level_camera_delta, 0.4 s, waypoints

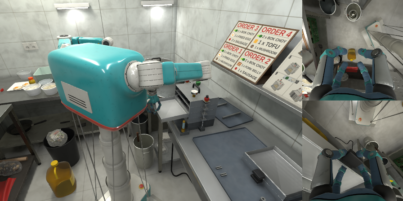R 1 623 905, 6 100 1, -28 1 96, 37, tips 0 -26 122, 20 0 122, 0 24 122, -23 0 122. L -308 471 1215, 0 100 0, 93 0 -37, 40, tips 0 26 123, 26 0 123, 0 -27 123, -27 0 123. Base. Camera 746, -1 52 86, 100 2 0

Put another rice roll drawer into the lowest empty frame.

R507499507500503500485t500530482i461503470m500459468r541502466 L500500500500500500499t500500500i501500500m500500500r500500500 B500500500
